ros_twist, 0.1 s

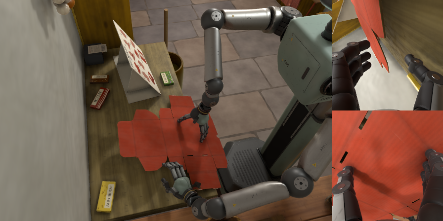R 539 -29 866, 29 0 -96, -65 74 -19, 126, tips 0 -76 145, 23 74 146, 0 74 147, -23 74 147. L 722 190 900, 38 -86 -34, 38 47 -80, 64, tips 0 42 145, 23 -40 146, 0 -40 146, -23 -40 146. Base. Camera 837 644 1961, -14 -59 -79, -97 23 1

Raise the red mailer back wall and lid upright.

right_twist: {linear: {x: 0.000, y: 0.000, z: 0.000}, angular: {x: 0.00, y: 0.00, z: 0.00}}
right_gripper: {position: 0.126}
right_thumb: {thumb_x: 0.000, thumb_y: 0.000, thumb_z: 0.000}
right_index: {index_x: 0.000, index_y: 0.000, index_z: 0.000}
right_middle: {middle_x: 0.000, middle_y: 0.000, middle_z: 0.000}
right_ring: {ring_x: 0.000, ring_y: 0.000, ring_z: 0.000}
left_twist: {linear: {x: -0.004, y: -0.043, z: -0.001}, angular: {x: 0.00, y: 0.00, z: -0.04}}
left_gripper: {position: 0.064}
left_thumb: {thumb_x: 0.000, thumb_y: 0.000, thumb_z: 0.000}
left_index: {index_x: 0.000, index_y: 0.000, index_z: 0.000}
left_middle: {middle_x: 0.000, middle_y: 0.000, middle_z: 0.000}
left_ring: {ring_x: 0.000, ring_y: 0.000, ring_z: 0.000}
cmd_vel: {linear: {x: 0.000, y: 0.000}, angular: {z: 0.00}}
